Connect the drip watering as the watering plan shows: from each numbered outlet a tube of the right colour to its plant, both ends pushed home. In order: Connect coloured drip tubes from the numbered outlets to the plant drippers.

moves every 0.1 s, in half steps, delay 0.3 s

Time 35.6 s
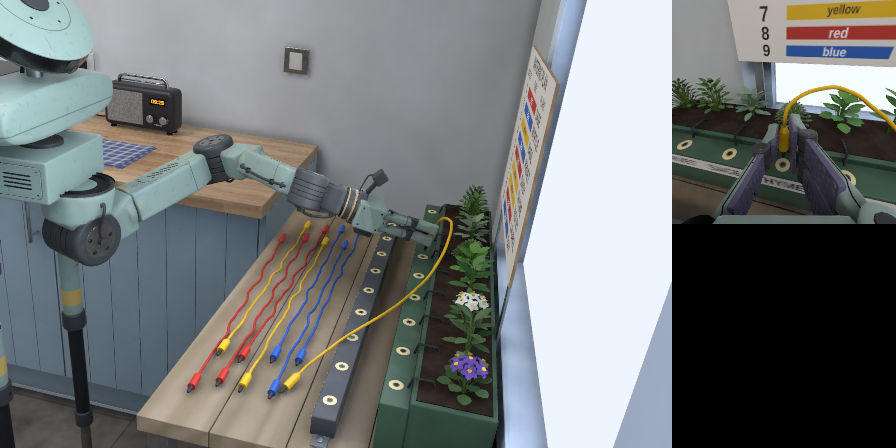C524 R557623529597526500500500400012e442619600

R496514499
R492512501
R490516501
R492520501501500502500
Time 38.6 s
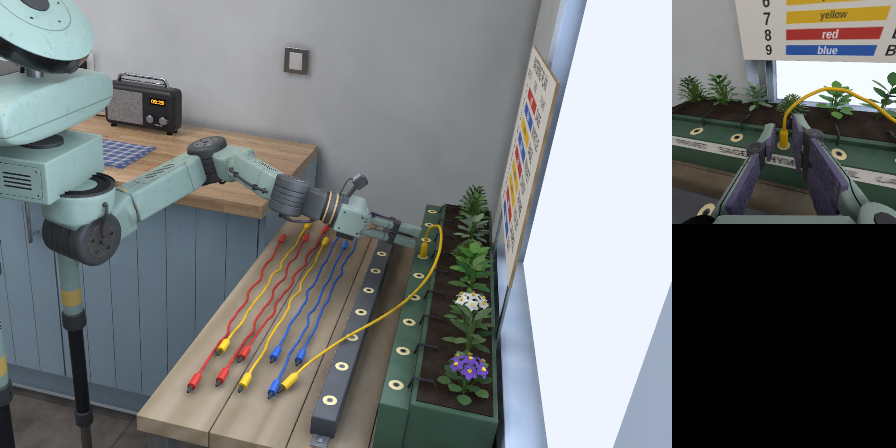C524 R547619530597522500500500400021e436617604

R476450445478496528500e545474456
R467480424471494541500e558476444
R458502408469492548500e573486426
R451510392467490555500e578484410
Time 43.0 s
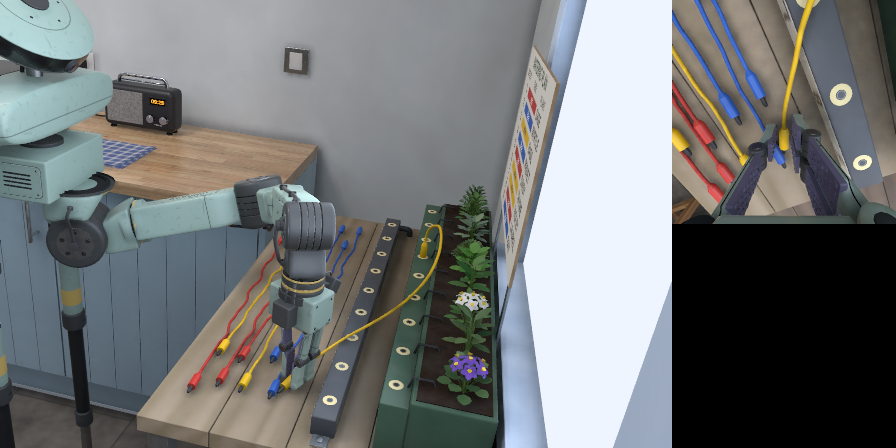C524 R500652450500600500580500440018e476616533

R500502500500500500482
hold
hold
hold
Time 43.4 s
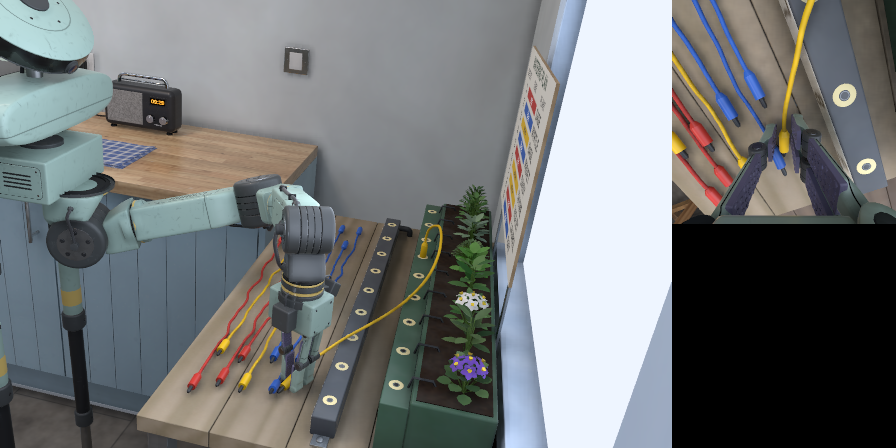C524 R500653450500600500580500440018e476616533

hold
hold
hold
hold
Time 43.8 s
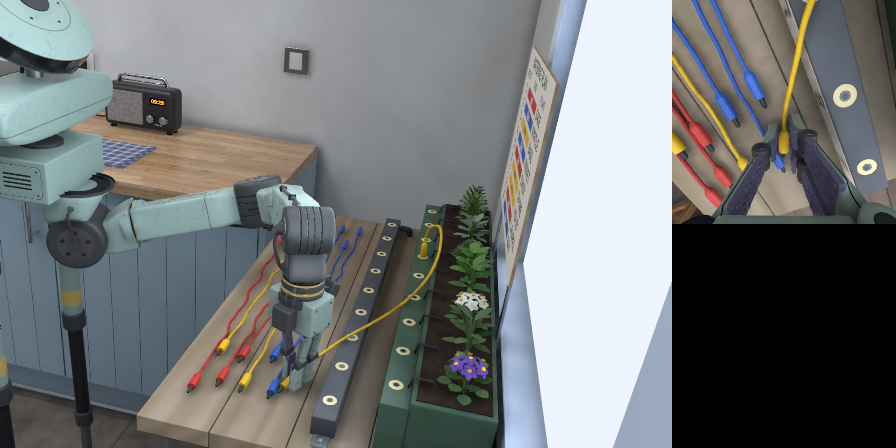C524 R500653450500600500580500440011e476616533

hold
R500486500
R501470502501502497500
R507454515503512484500
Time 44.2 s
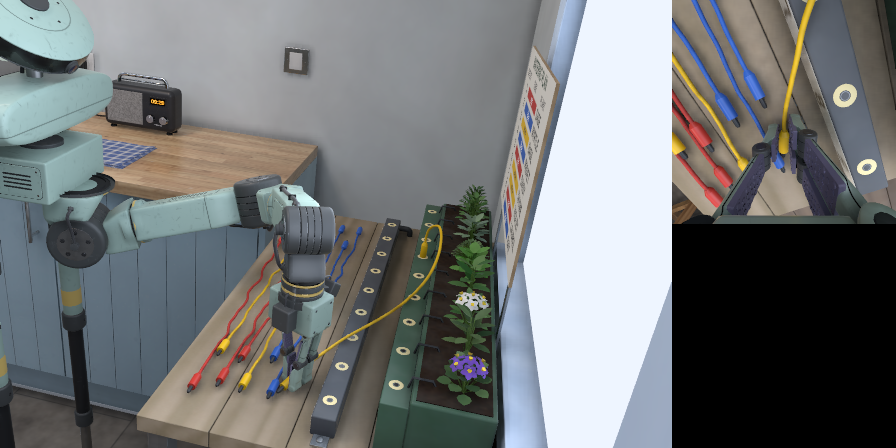C524 R500653450500600500580500440011e476616533

R512444530505524469500
R517434547509534455500e477446554
R523430558513540448500e470442569
R528434567516544440500e464450583
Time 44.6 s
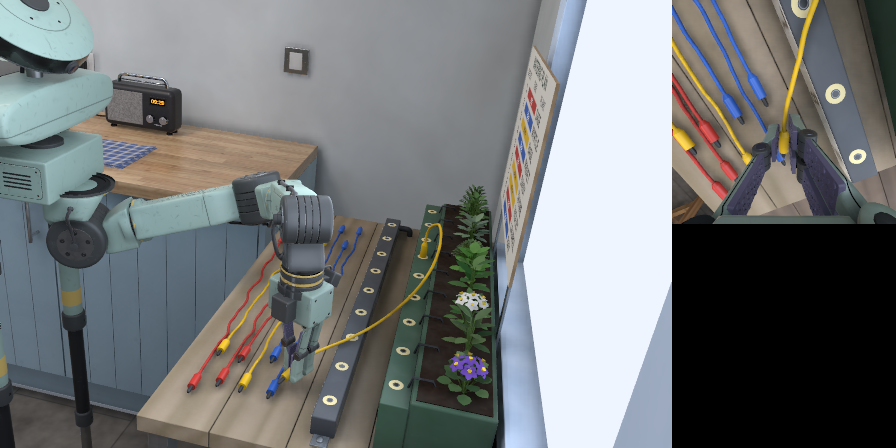C524 R501646452507600501576495435011e474611536

R530440574520546437500e460464597
R530450579522548436500e461490607
R530464579524544438500e470526610
R529482577524540438500
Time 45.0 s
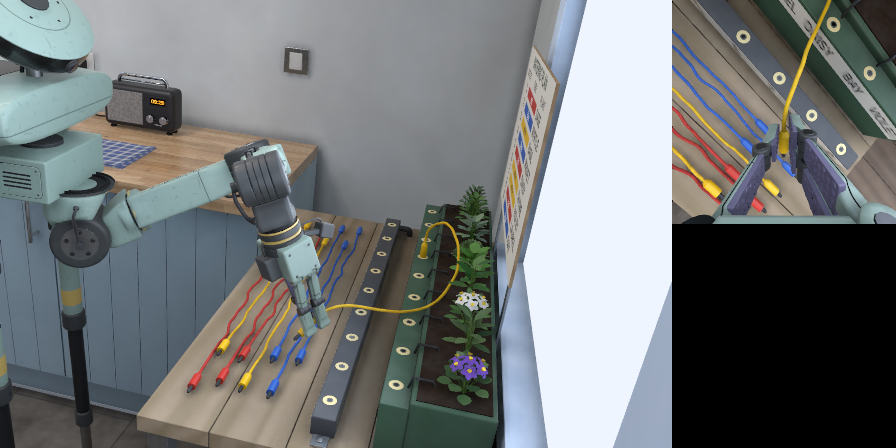C524 R506632465548588502546477414011e466600553

R528492573523536442500
R528500569521532449500
R534506559519528454500
R541516542516522463500
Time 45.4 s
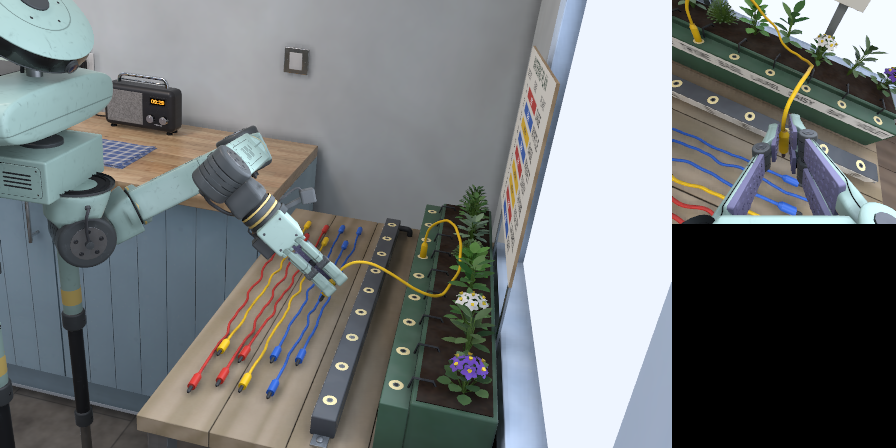C524 R512625481582557493505482402011e458606578

R547526527512518473500
R542534512508510485500
R532538500
R520532498
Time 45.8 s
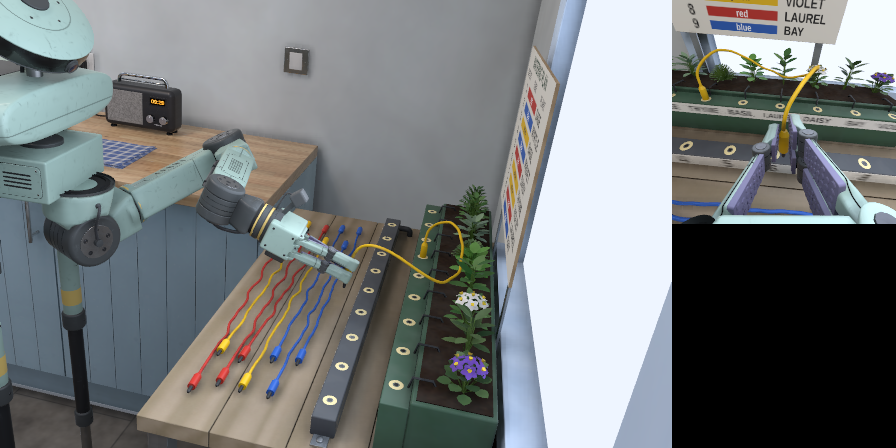C524 R520627493593531482482497402011e449616593

R508524499
R500512500
R498506501
R500502500
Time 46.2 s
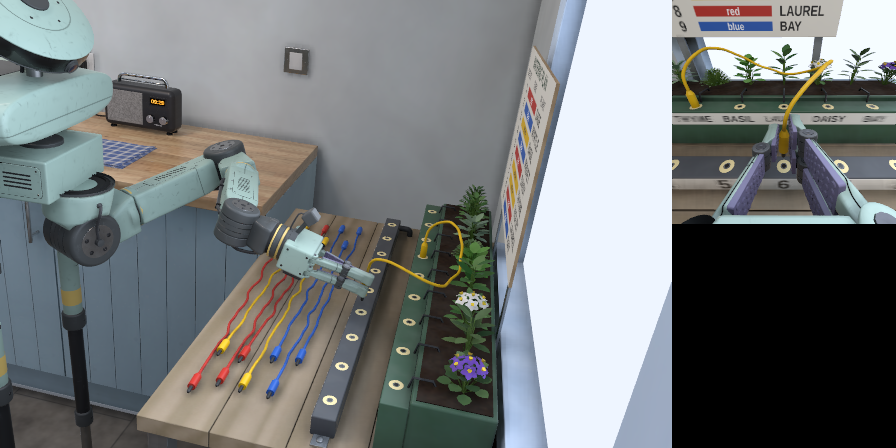C524 R526634493594527480479501402011e450620594

hold
hold
hold
R499508498
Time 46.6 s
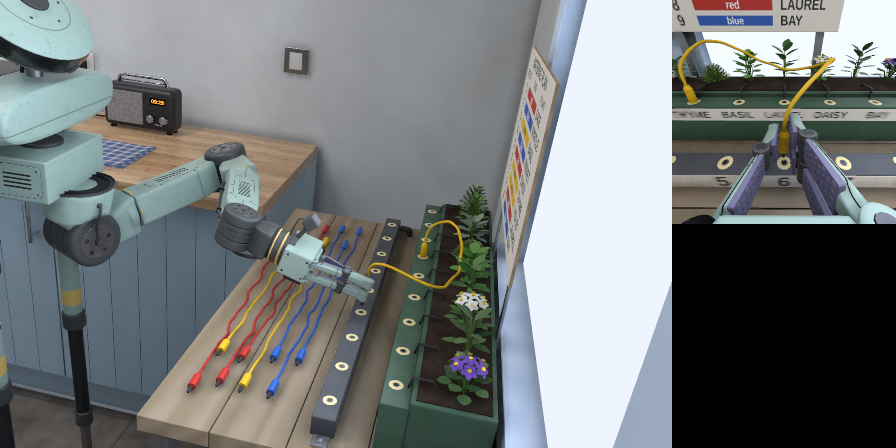C524 R526635493594528480479500402011e450621594

R499518498
R499518498
R498516501
R498514501
R498514501
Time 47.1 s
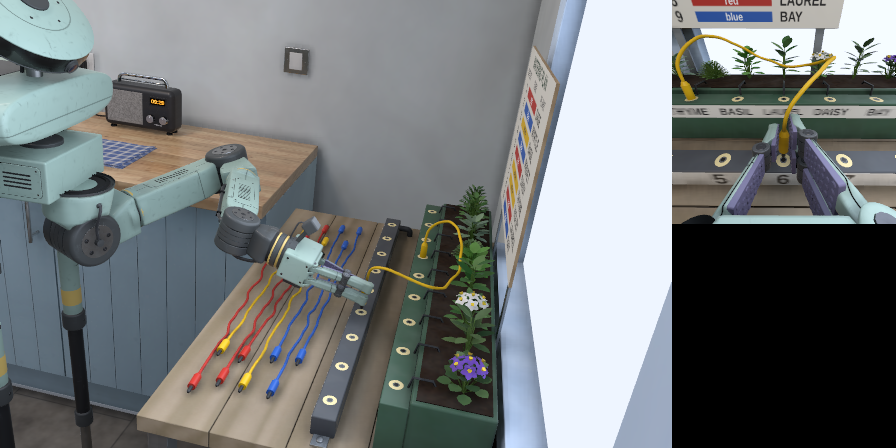C524 R526638493594528480479500402011e451622594

R498516501
R498518501
R498518501500500500500
R498520501
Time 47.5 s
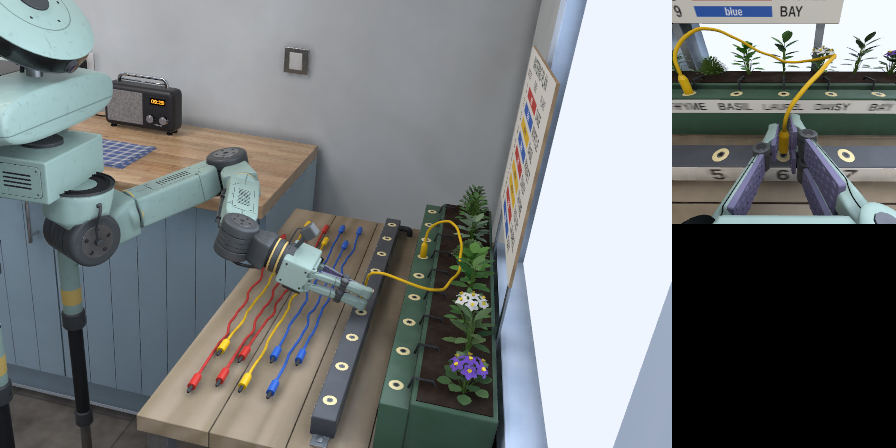C524 R526640493594527480479500402011e451624594

R498522501
R498524501
R498520501
hold
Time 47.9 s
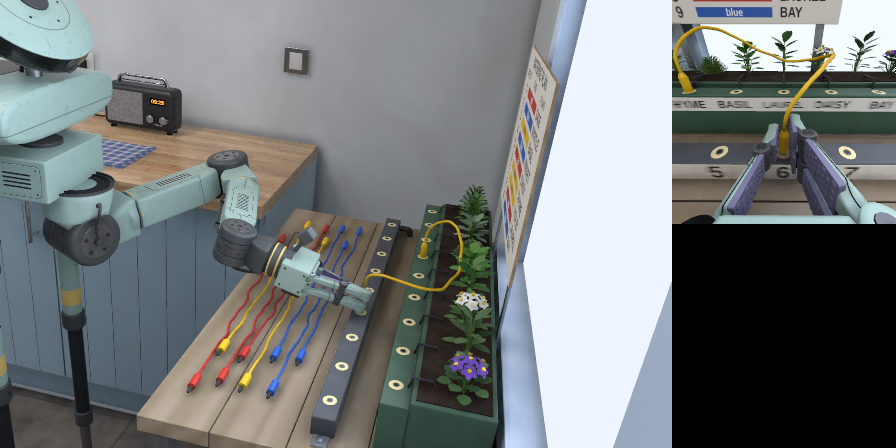C524 R526642493595525480479500402011e451626594

R500520500
R500518500
R500510500
R500502500
R498500501501500504500
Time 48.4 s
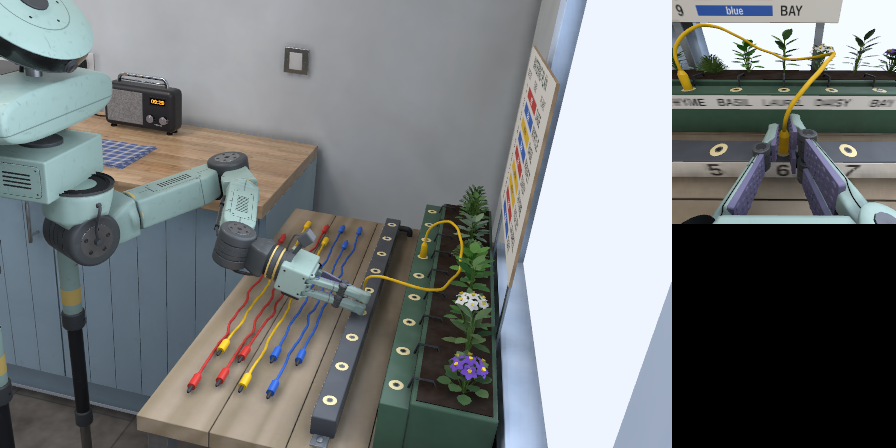C524 R526642493595524480479500402011e451627594

hold
hold
R498500501501500502510
hold
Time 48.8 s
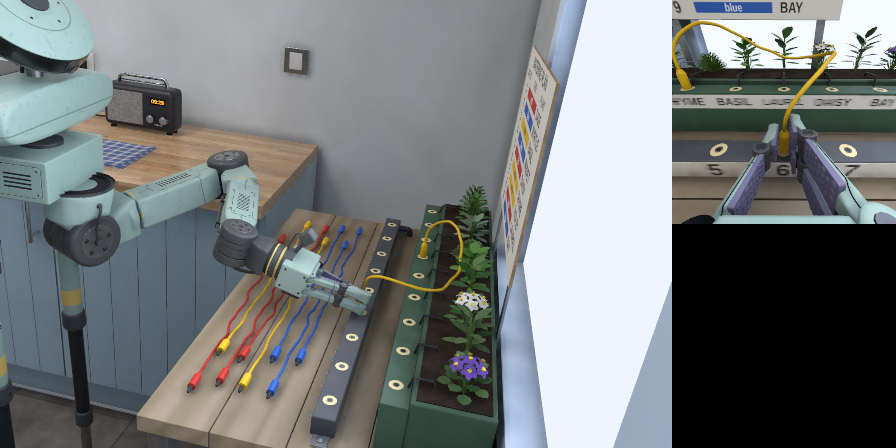C524 R526642493595525480479500402011e451626594

hold
hold
R492498502
R478494505
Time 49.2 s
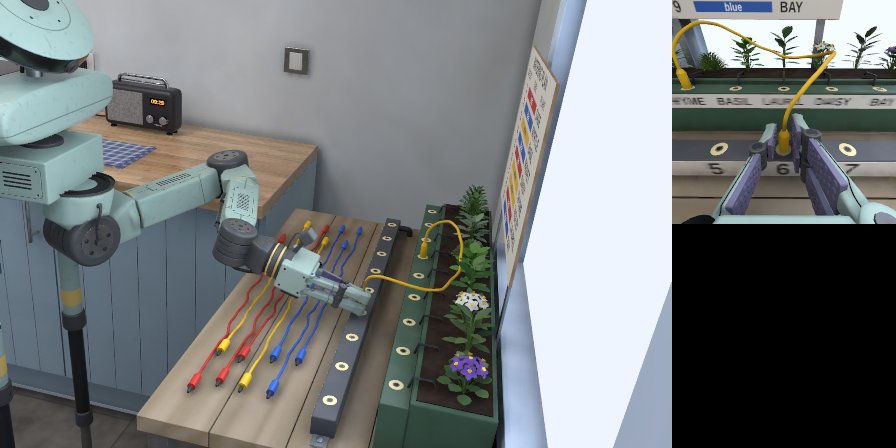C524 R525642493594526480479500402021e451625594

R469482516498506492500
R468466531493516479500
R479454545493522466500
R494448552495528458500
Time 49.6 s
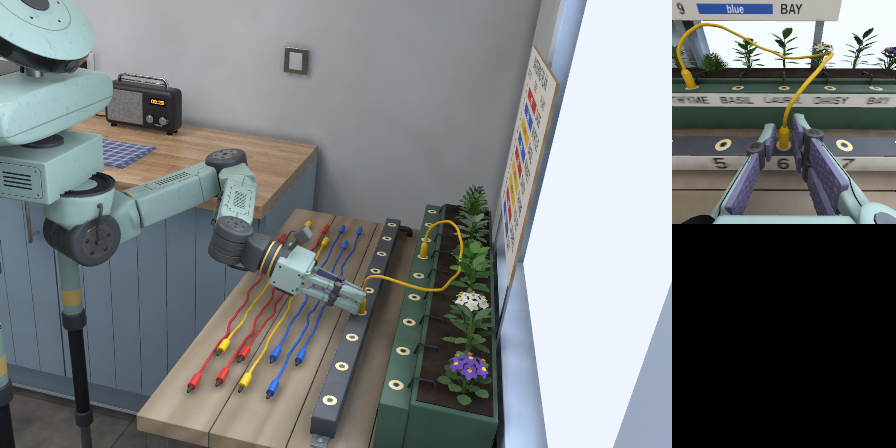C524 R521640495595524478478500403021e448625597

R505450561498530454500
R510458570504528453500
R509472579511524456500
R510488589517522463500
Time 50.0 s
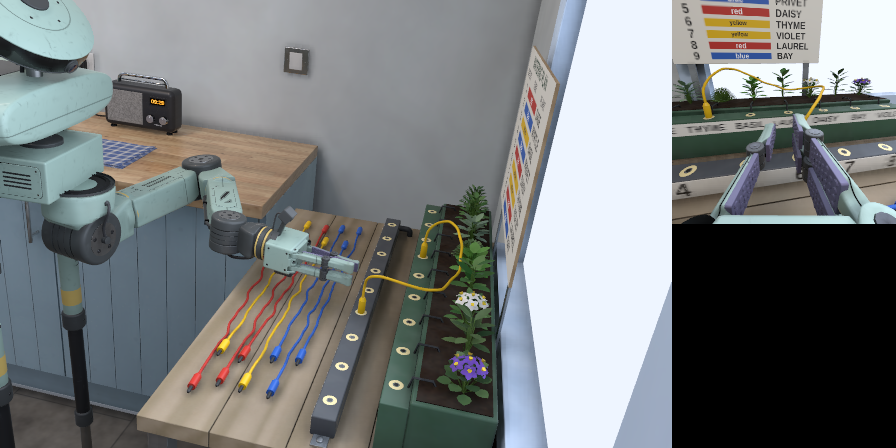C524 R519630506592496460460505408021e427639612

R512498597526522471500
R513504599533524479500
R515504605540524487500
R516504608544524494500
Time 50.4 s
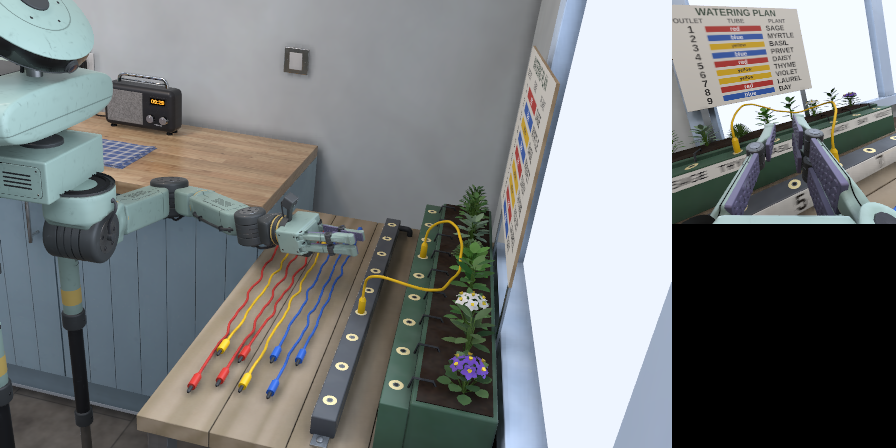C524 R521626524580479444450529418021e406654618

R516504608552526504500
R515506605559526513500e504370501
R514506603566524521500
R515508598571524530500
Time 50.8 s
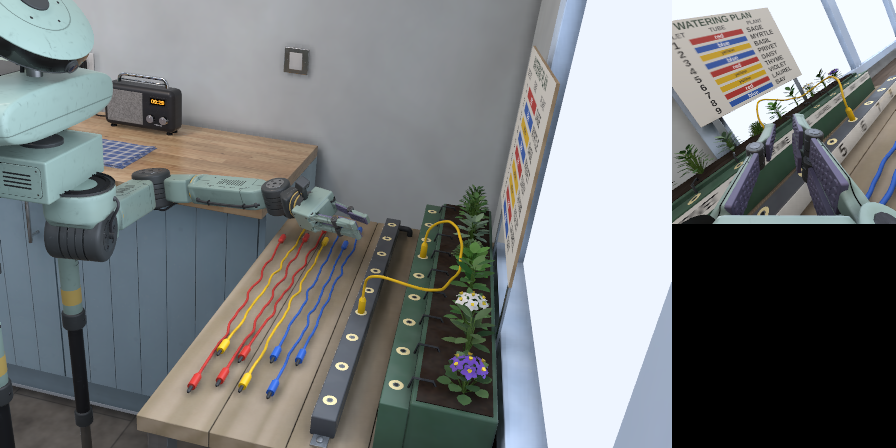C524 R525627547567498426439555443021e399644620

R514516594573522537500
R512522589574518541500e587394445
R511528587577512543500e600432445
R512534578573508544500e604470445
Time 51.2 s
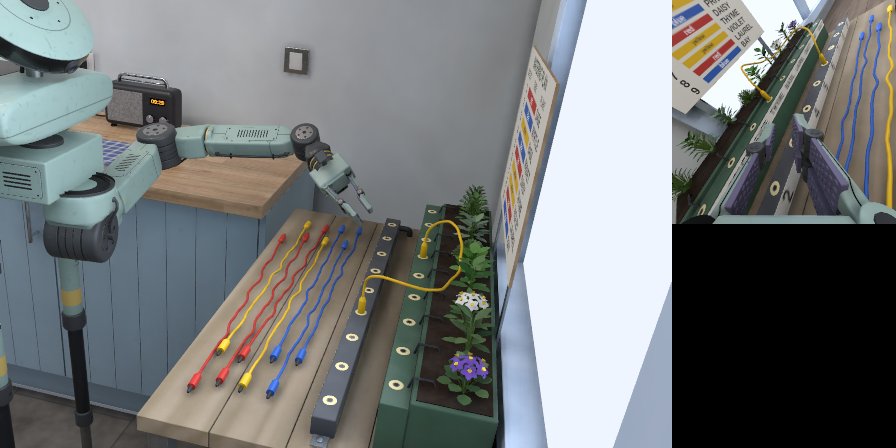C524 R527629569548547426420559485021e408614615

R512538570570502543500e602486446
R508540558566498542500e589484442
R506536544560496535500
R505530530554494531500
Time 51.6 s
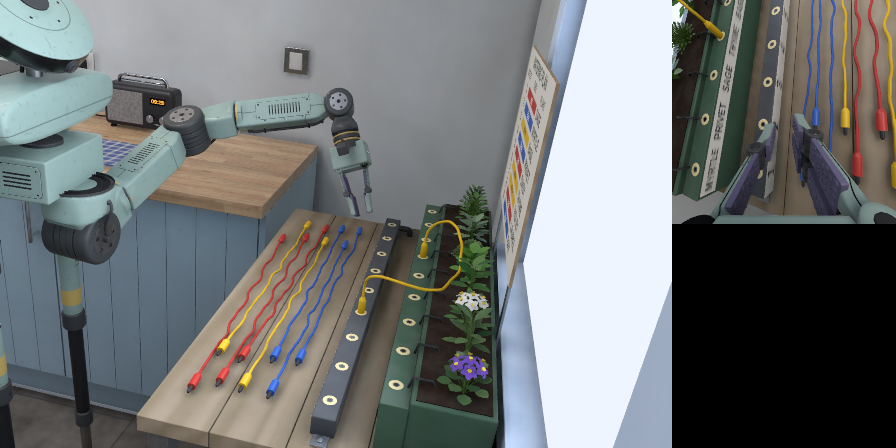C524 R529636587522590461406530516021e429605603

R503526516540496521500
R503522503521498508500
R502514499
R501506497
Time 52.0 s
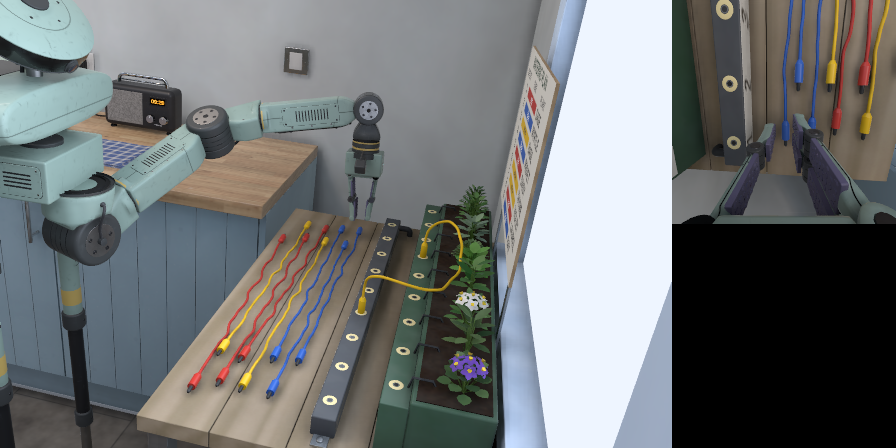C524 R530643595501600497402501519021e441601593

hold
hold
hold
R502506499500500500497
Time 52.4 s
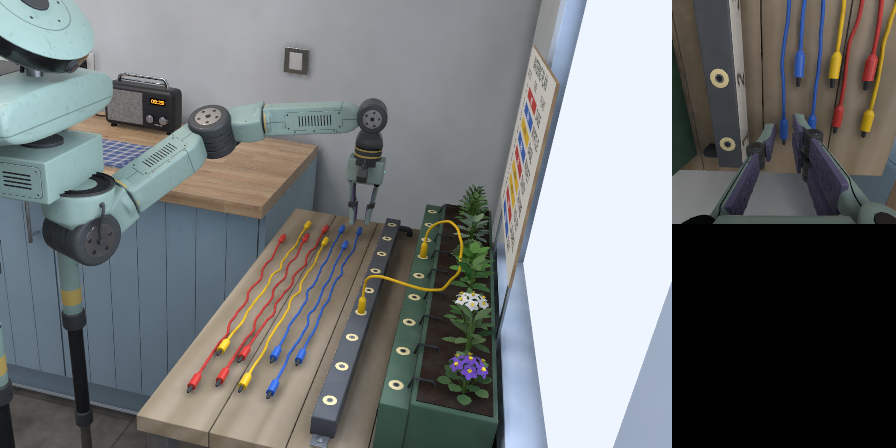C524 R530645595500600500402500518021e441601593

R502514499
R500522500
R500526500500498500500
R500526500
R500526500
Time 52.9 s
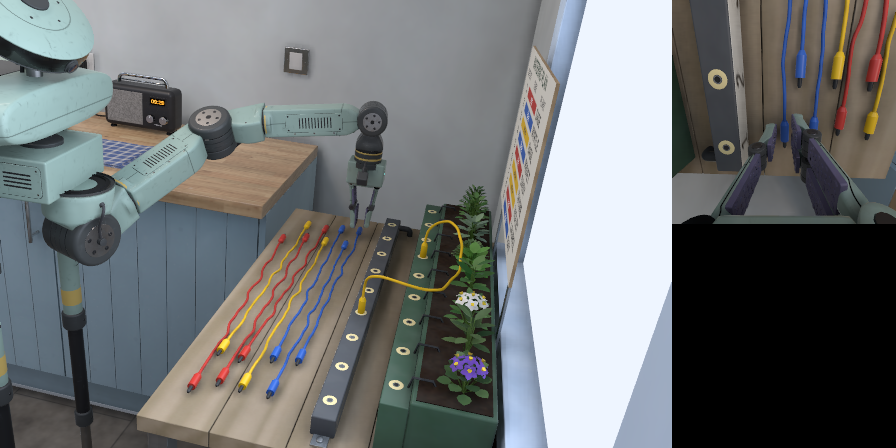C524 R530648595500600500402500518018e441602594

R500522500
R500518500500500500482
hold
hold
